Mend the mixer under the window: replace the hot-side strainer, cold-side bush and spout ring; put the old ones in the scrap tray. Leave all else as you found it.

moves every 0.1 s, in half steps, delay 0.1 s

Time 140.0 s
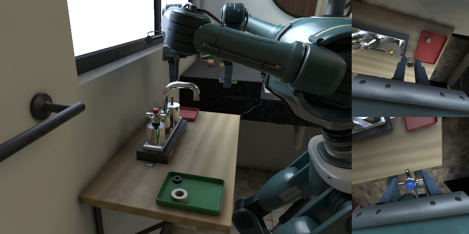C523 R545559462501600500525500597057e559507536 L501562471502600499525501597021e508511394

L505576565
L503588549
L501596531
L500594516
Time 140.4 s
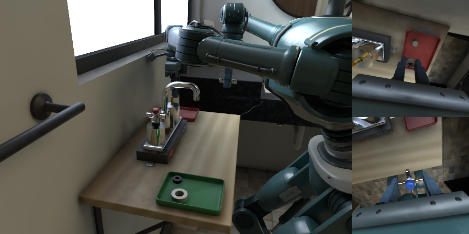C523 R545559462501600500525500597057e559507536 L503579483502600499526501597021e513520409

L499578506
L500562500
L500544498
L500532500
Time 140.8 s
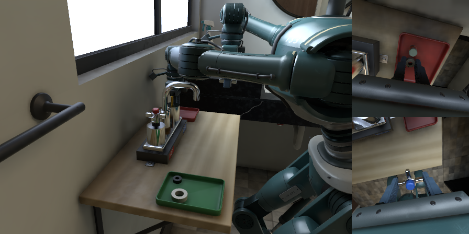C523 R545559462501600500525500597057e559507536 L503595484502600499526500597021e514530411

L500516500
hold
hold
L500504500500500500510
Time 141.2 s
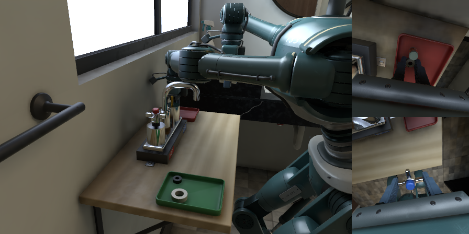C523 R545559462501600500525500597057e559507536 L503598485502600500526500597021e514532411

L500504500500500500508
hold
hold
L500490500
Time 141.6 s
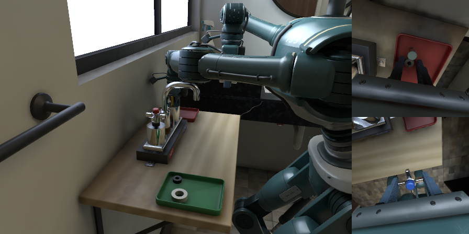C523 R545559462501600500525500597057e559507536 L503598485501600500526500597029e514532411

L500468500
L500438500
L501414498
L501400498
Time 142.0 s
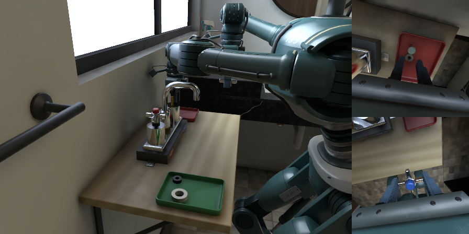C523 R545559462501600500525500597057e559507536 L503588485501600500526500597029e514528411

L500398500
L499398494
L499400486
L497404470
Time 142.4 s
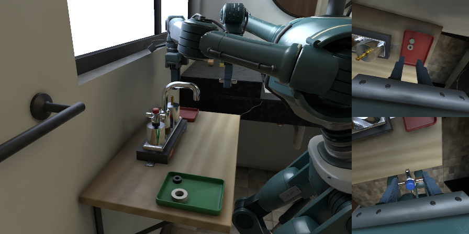C523 R545559462501600500525500597057e559507536 L502566484501600500526500597029e515517410

L498412455e490446459
L494426438500500500497
L492444422
L493462409
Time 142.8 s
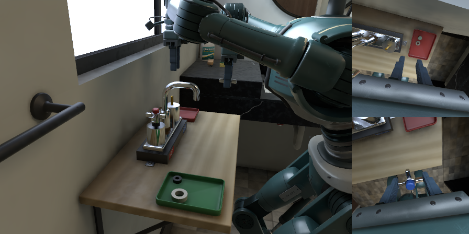C523 R545559462501600499525500597057e559507536 L501548472501600500526500597026e512506401

L494478403
L495490400
L495498399
L497502398
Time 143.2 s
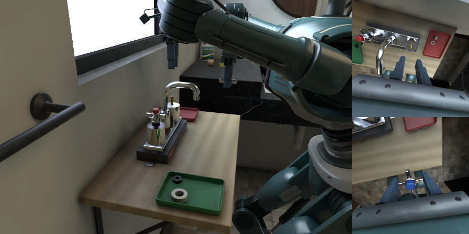C523 R545559462501600499525500597057e559507536 L500544451501600500526500597026e506503381

L501502397
L502502397e505504400
L502502397
L502502397
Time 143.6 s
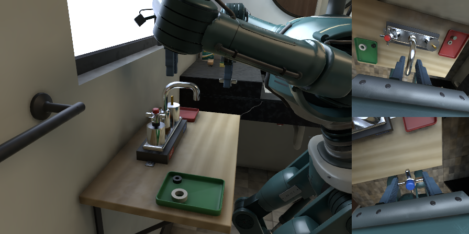C523 R545559462501600499525500597057e559507536 L500544429501600500526500597026e505505358

L504502396
L509506397
L511514397498498500500
L510526401e544526409
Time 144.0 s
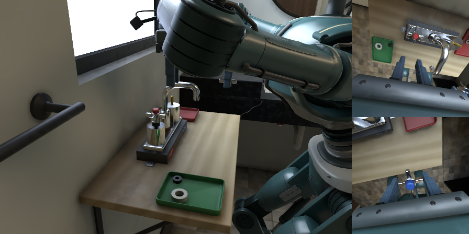C523 R545559462501600499525500597057e559507536 L501545406501600500526500597026e510508337

L509540406e550530414
L509560418e550536425
L507578435
L506590455
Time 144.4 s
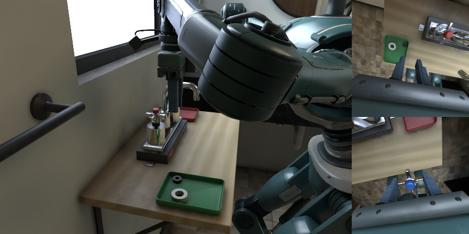C523 R545559462501600499525500597057e559507536 L503556387501600500525500597026e521515318

L504596472
L501598485
L499598494
L500584500
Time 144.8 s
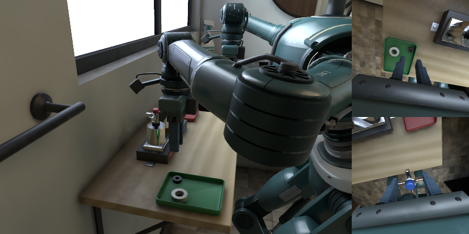C523 R545559462501600500525500597057e559507536 L503577382501600499525500597026e526524311

L500560500
L500536500
hold
L500502500
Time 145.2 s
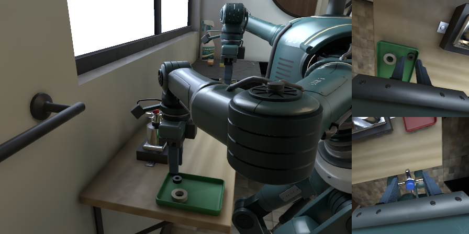C523 R545559462501600500525500597057e559507536 L504588382501600500525500597026e527529311

hold
hold
L502518501500500500474e497496503
L507536503e497504505
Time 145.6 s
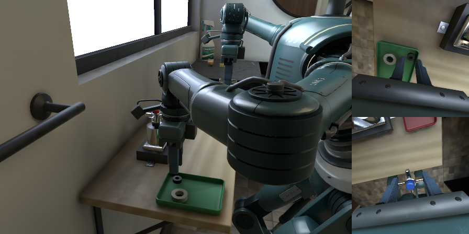C523 R545559462501600500525500597057e559507536 L504589382501600500525500597026e527529311

L505536503
L502526500
L494514493
L487504489
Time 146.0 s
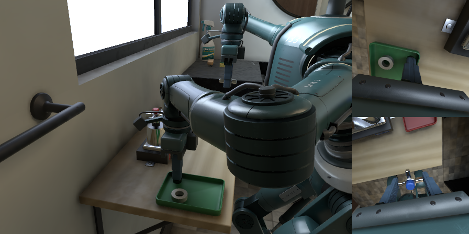C523 R545559462501600500525500597057e559507536 L505595382501600500525500597000e526531311

L484504483
L486502485
L491498490
L497490497500500500528
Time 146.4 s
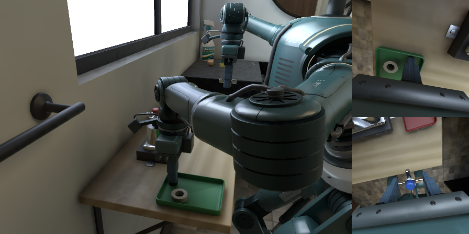C523 R545559462501600500525500597057e559507536 L502595379501600500525500597000e528531310

L500478500
L502472501
L502472501
L502476501
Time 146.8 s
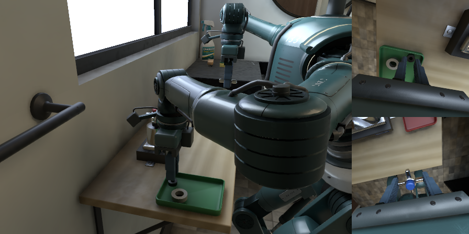C523 R545559462501600500525500597057e559507536 L502591379501600500525500597023e528529309

L502486501
hold
hold
hold
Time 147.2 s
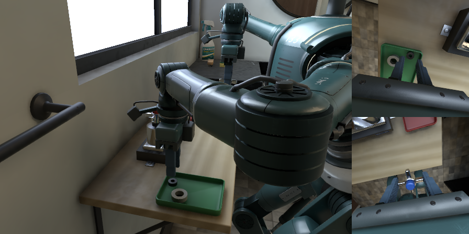C523 R545559462501600500525500597057e559507536 L502588379501600500525500597028e528529309

L500522500
L500542500
L500542500
L500532500
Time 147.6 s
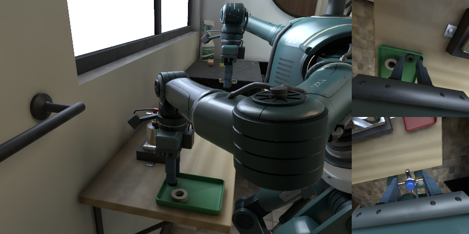C523 R545559462501600500525500597057e559507536 L502594379501600500525500597028e528530310

L500518500
hold
hold
L500500500500500500484
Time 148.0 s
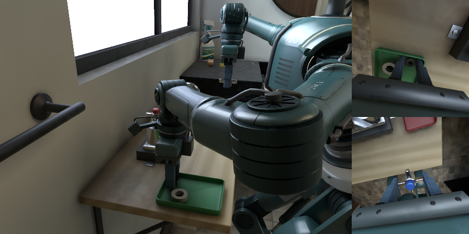C523 R545559462501600500525500597057e559507536 L502597379501600500525500597028e528531310

hold
hold
hold
hold
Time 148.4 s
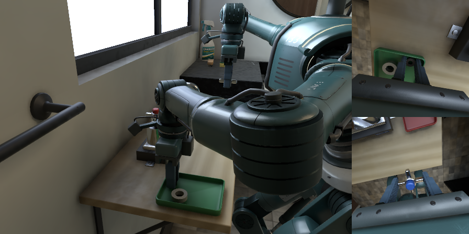C523 R545559462501600500525500597057e559507536 L502597379501600500525500597020e528532310

hold
L502478500
L502452500
L500424502
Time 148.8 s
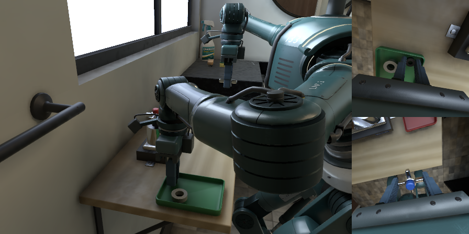C523 R545559462501600500525500597057e559507536 L502595379501600500525500597020e528531310

Re500500500 L501408504e497466503
L500400510
L500398518
L498402533
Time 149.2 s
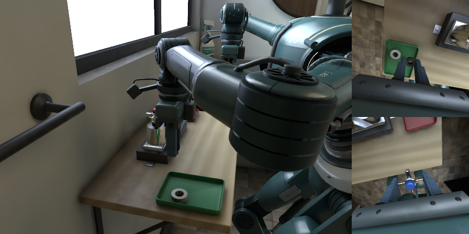C523 R545559462501600500525500597057e559507536 L502574381501600500525500597020e527525310

L497410550
L497422566
L498434579e451456571
L498446587e453456581
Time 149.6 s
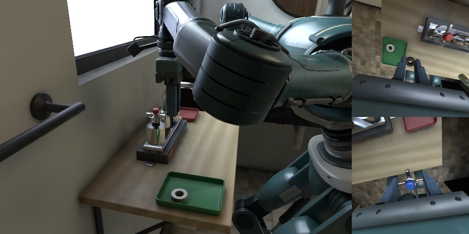C523 R545559462501600500525500597057e559507536 L502555393501600499525500597020e519517320

L497458593e457462586
L495468600e460470592
L495474602502500500500e467472596
L495478602
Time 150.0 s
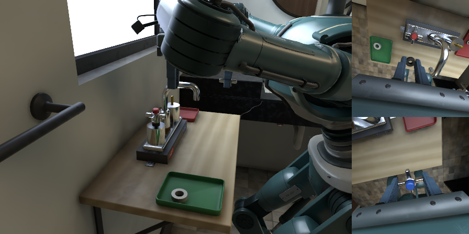C523 R545559462501600500525500597057e559507536 L501546413501600499525501597020e510509338

L495478602
L495478602
L497482601
L497502599
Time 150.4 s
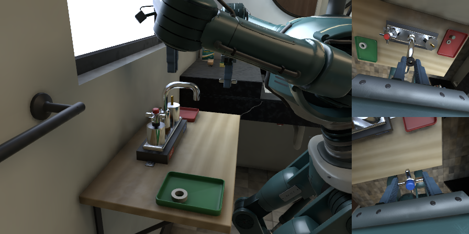C523 R545559462501600500525500597057e559507536 L500541436502600499525500597020e505504360

L495526594
L496556569
L496574542
L496568517e494526510
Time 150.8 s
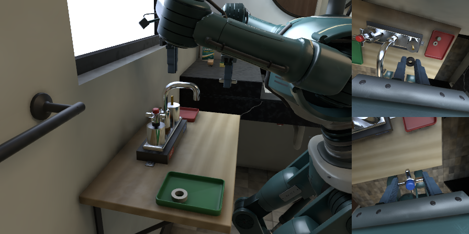C523 R545559462501600500525500597057e559507536 L500549453501600499525501597020e505505379

L499548506500500500500
L500524500
hold
L500500498
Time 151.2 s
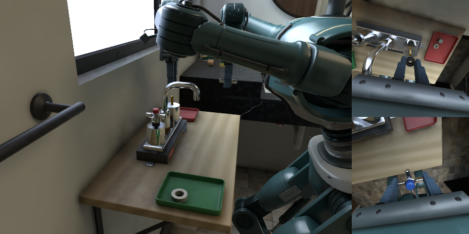C523 R545559462501600500525500597057e559507536 L500558455502600499525500597020e504510381

hold
hold
hold
L498518500
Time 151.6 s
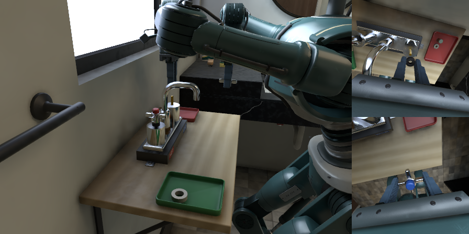C523 R545559462501600500525500597057e559507536 L500558455501600499525500597020e504510380

L498536500
L498542499
L500538498
L500530500
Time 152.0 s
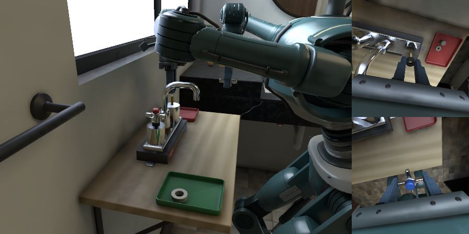C523 R545559462501600500525500597057e559507536 L499565454502600499525500597020e504513380

L500522502
L500520500
L500526500
L500526500
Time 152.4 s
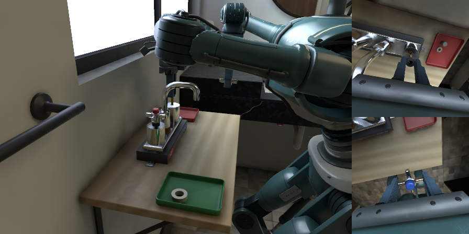C523 R545559462501600500525500597057e559507536 L499568455501600500525500597020e503514380

hold
hold
L500516500
L500520500
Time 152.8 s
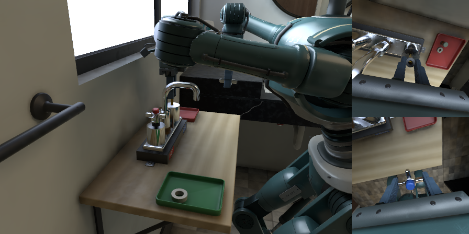C523 R545559462501600500525500597057e559507536 L499568455501600500525500597020e503515380

L500536500
L500554500
L500566500
L500566498
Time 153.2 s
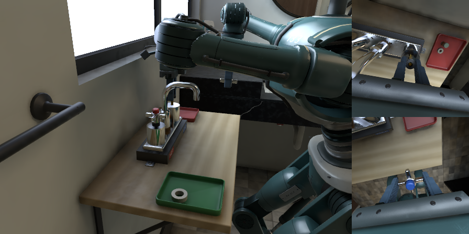C523 R546559462501600500525500597057e559507536 L499570455500600500525500597020e503516380

L498556499
L498528499500500498490
hold
hold
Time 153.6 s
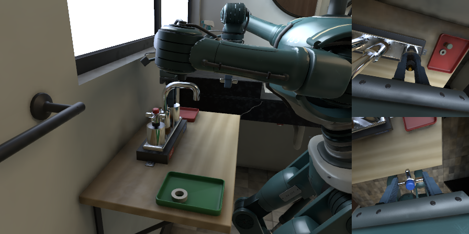C523 R546559462501600500525500597057e559507536 L500575455501600500525500597020e503519380

hold
hold
L498522500
L498516500
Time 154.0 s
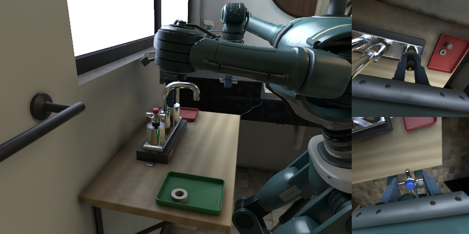C523 R546559462501600500525500597057e559507536 L500575455501600500525500597019e503519380

L498510500
L498504500500500500515
L498502500
hold
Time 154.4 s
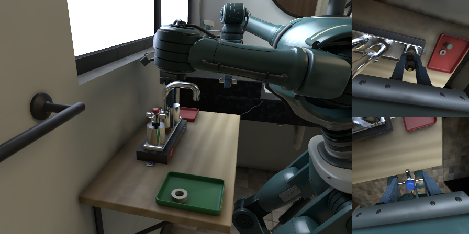C523 R545559462501600500525500597057e559507536 L499575455501600500525500597030e503519380

hold
L500498498
L500478498
L500450500
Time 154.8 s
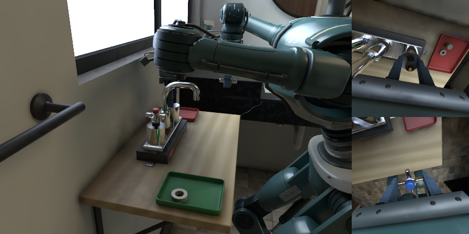C523 R545559462501600500525500597057e559507536 L499574454501600500525500597034e503518380

L500420500
L501402496
L500396482
L498400466500500498514
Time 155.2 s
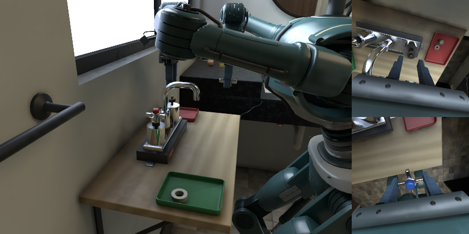C523 R545559462501600500525500597057e559507536 L499559454501600500525500597034e504511379

L494418440
L489442416e505472427
L487474400e506484410
L487502394e513488396
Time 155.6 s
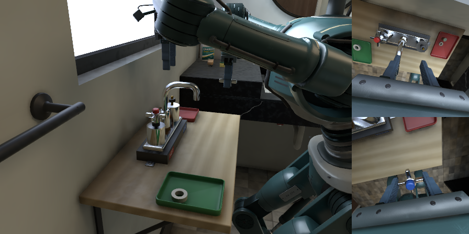C523 R545559462501600499525500597057e559507536 L497540439502600500525500597048e505503369

L487522392498500500500e517502395
L487530394e517520399
L486532395e522528402
L486532395
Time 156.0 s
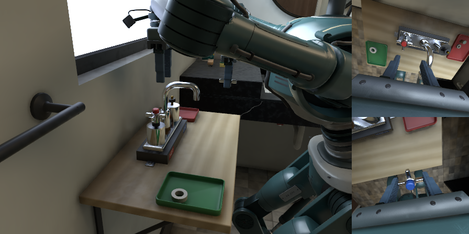C523 R545559462501600499525500597057e559507536 L494545416501600500525500597048e508504347

L488532398
L488530406
L491524426
R498500500 L494516450
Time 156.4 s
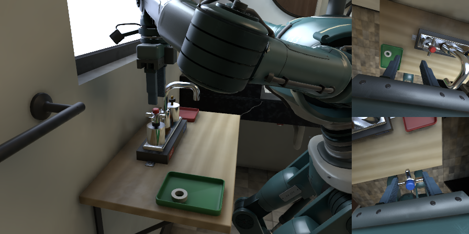C523 R545559462501600499525500597057e559507536 L491552395502600500525500597048e515511327

R479498497 L498508476
R455494492
R429492488 L498500500
R410490484
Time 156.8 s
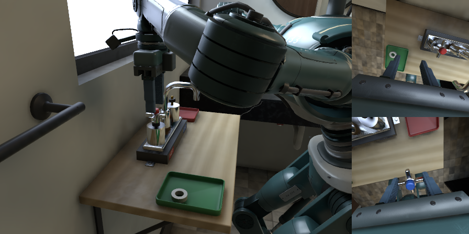C523 R538558461502600500525500597057e557508534 L491553390502600499525500597048e518513322

R401490482
R399490483e465494457
R397490483
R399492483
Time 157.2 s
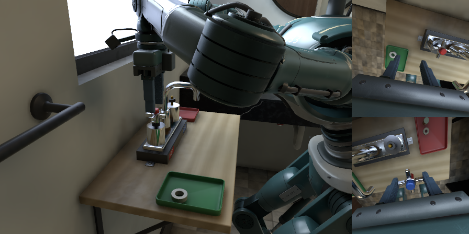C523 R517557458502600500525500597057e550508526 L491553390502600499525501597048e518513322

R414514483
R431536487
R459544493
R483540498
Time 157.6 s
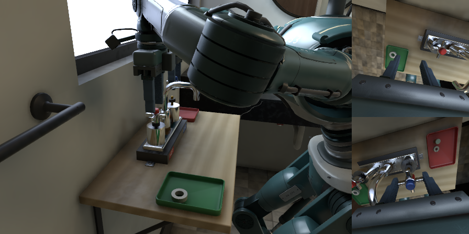C523 R501560455502600500525499597057e542510517 L491553390502600499525501597048e518513322

R496524499
hold
hold
hold
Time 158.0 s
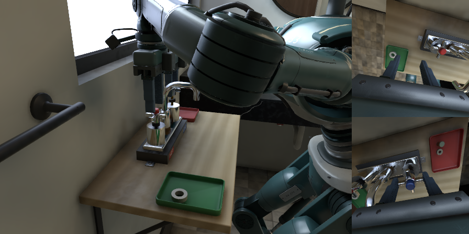C523 R499565455501600500525500597057e541513516 L491553390502600499525500597048e518513322

hold
R502500501
R502504501
R500510500
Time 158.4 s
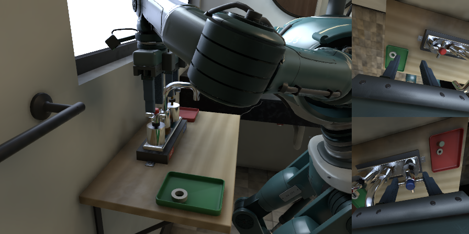C523 R499565455501600500525500597057e541513517 L491553390502600499525500597048e518513322

R500516500
hold
hold
R500500500
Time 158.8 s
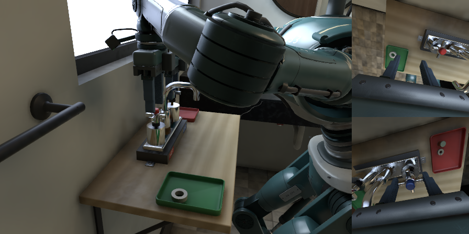C523 R499568455501600500525500597057e541514517 L491553390502600499525500597048e518513322

hold
R500502500
R500514500
R500526500
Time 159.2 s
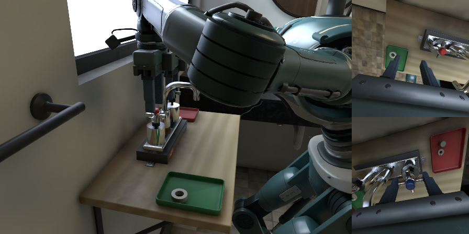C523 R499568455501600500525500597057e541514517 L491553390502600499525500597048e518513322

R500530500
R500538500
R500542502
R500540502
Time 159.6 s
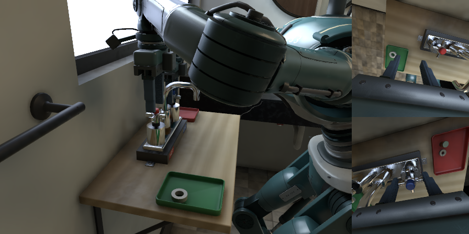C523 R499571455500600500525500597057e541516517 L491553390502600499525500597048e518513322

R500540500
hold
hold
hold
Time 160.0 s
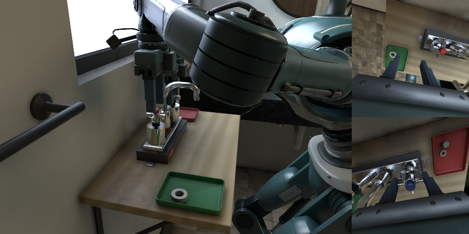C523 R499572455500600500525500597057e541517517 L491553390501600499525500597048e518513322

R502522500
R502512500
R502502500
R502496500
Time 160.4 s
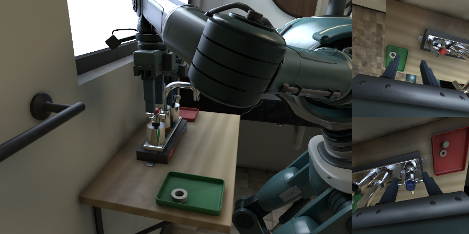C523 R499572455500600500525500597057e541517517 L491553390502600499525500597048e518513322

R502494500
hold
hold
R500496500
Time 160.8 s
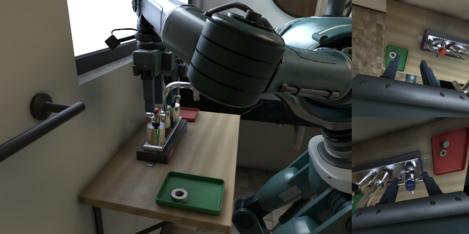C523 R499572455501600500525500597057e541517517 L491553390502600499525500597048e518513322

R500498500500500500513
hold
hold
hold
